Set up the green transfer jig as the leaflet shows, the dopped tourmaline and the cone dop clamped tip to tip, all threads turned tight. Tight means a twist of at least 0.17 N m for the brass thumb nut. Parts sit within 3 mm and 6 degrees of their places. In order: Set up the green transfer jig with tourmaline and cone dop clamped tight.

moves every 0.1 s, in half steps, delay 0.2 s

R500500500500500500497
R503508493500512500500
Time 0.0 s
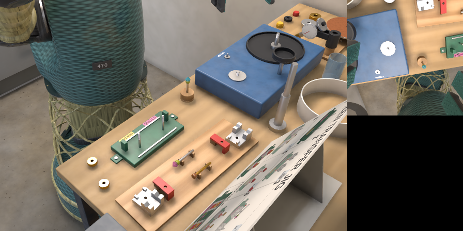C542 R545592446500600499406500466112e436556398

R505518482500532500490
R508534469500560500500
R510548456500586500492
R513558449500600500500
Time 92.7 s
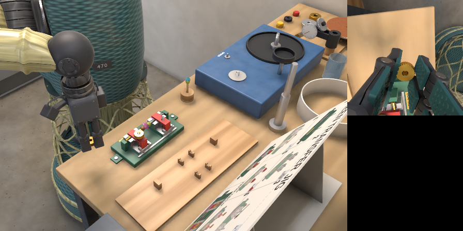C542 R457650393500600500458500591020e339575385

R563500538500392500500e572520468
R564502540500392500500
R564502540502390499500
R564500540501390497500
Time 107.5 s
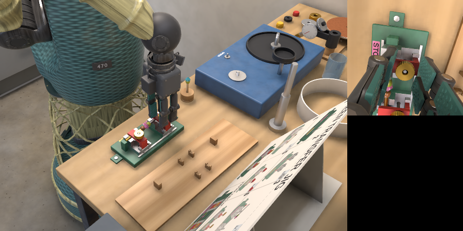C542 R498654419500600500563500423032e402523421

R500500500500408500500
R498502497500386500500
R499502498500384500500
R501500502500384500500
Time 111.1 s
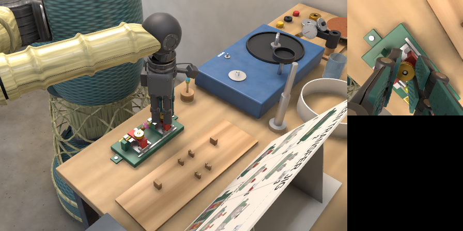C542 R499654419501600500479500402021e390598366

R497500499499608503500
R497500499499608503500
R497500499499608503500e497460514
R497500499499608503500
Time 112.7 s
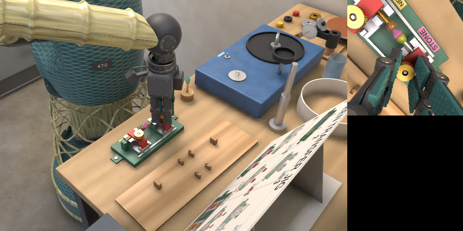C542 R499654419500600500526500597020e389560383

R500498500500614500500
R500498500501616502500
R500498500499616503500
R500498500499616503500
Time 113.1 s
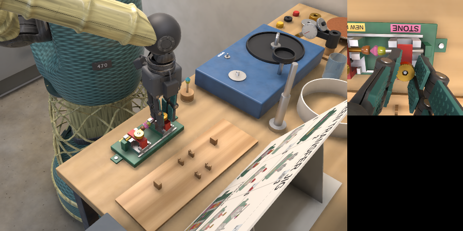C542 R498654419501600501590499544020e391547392

R500498500498618501500
R500496500499614503500
R500496500499596503500
R502496499498574501500
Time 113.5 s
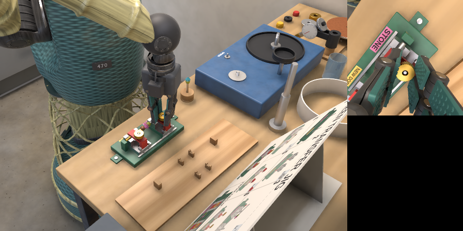C542 R498654419501600501591499459020e396533407

R502496499498542501500
hold
hold
R500500500500500500500
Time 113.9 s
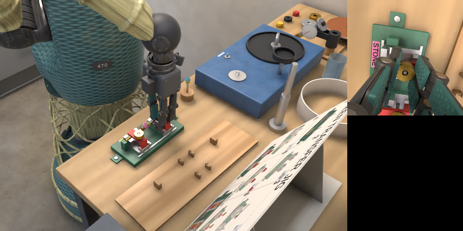C542 R498654419500600500564500423020e401524419

hold
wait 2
R500500500500498500511
R500498500
hold
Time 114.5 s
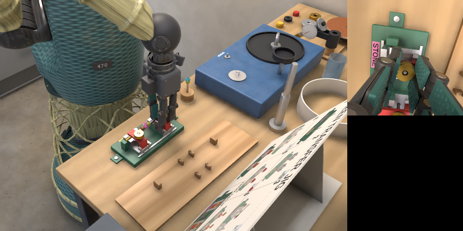C542 R498654419500600500563500423020e402524419

R501498502
hold
R500500500500466500500
R500500500500418500500
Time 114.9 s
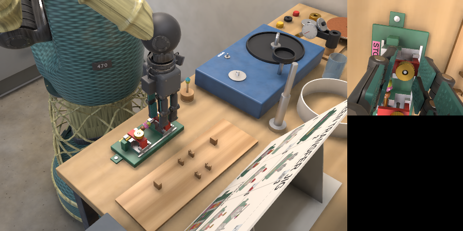C542 R498654419500600500564500423032e401524419

R499500498500392500500
R499500498500384500500
R500500500500384500500
R500502500500384500500
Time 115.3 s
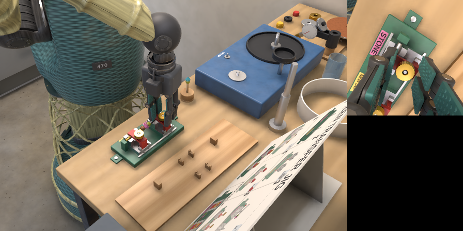C542 R498654419500600500593500464032e397532408

R500502500500386500500
R501502502500386500500
R501502502500388500500
R500500500500390500500
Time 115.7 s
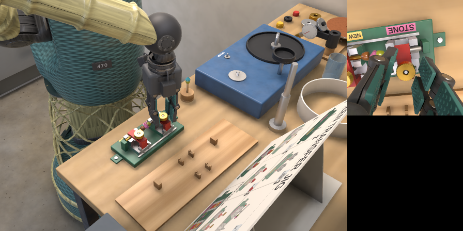C542 R498654419500600500588500548032e391547393

R500500500502390499500
R500502500502390499500
R500502500500390500500
R501500502500392500500
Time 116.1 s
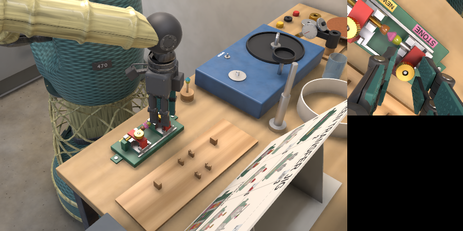C542 R498654419500600500522500597032e389560383

R501500502500394500500
R500502500500396500500
R500502500500394500500
R500500500500394500500
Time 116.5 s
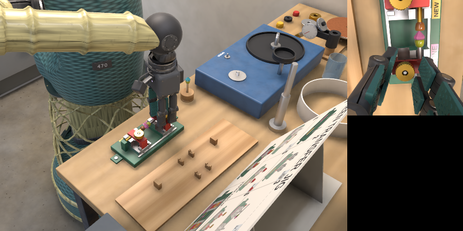C542 R499654419500600500444500583032e388571376

R500500500502394499500
R500500500502394499500
R498500501500394500500e505548482
R501502502500394500500
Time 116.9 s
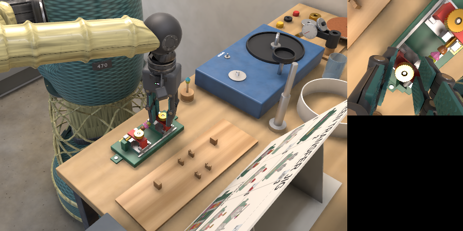C542 R498654419500600500402500518032e388581372

R501502502500394500500
R500500500500396500500
R501500502500394500500
R500502500500400500500
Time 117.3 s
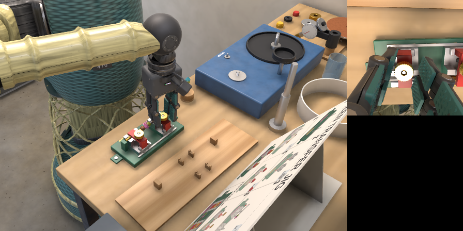C542 R498654419500600500413500451032e389590368

R500500500500414500500e506534491
R500500500500436500479
R501500502500468500500
hold
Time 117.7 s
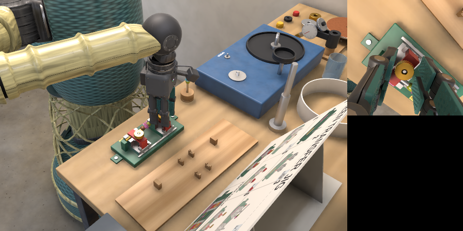C542 R498654419500600500478500402032e390598366

hold
R500500500500514500500
R500500500500554500500
R500500500500590500500
